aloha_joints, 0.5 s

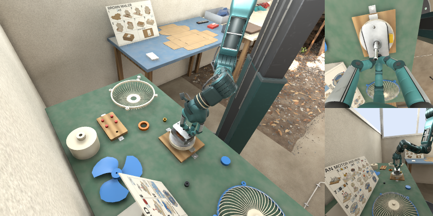R joints -76 5 105 -37 -95 -116, 227 316 907, -2 0 -100, -100 -6 2, 0, tips 0 -7 153, 6 4 153, -6 3 153. Torso joints 785. Base. Camera 342 790 1479, 2 -72 -69, -100 -7 5
[-1.320, 0.083, 1.838, -0.648, -1.658, -2.029, 0.00, 0.000, -0.007, 0.153, 0.006, 0.004, 0.153, -0.006, 0.003, 0.153, 0.785, 0.000, 0.000, 0.000]

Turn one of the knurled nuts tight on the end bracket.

[-1.261, -0.010, 1.892, -0.445, -1.348, -2.439, 0.05, 0.000, 0.007, 0.144, -0.013, -0.008, 0.140, 0.013, -0.008, 0.140, 0.786, 0.000, 0.000, 0.000]
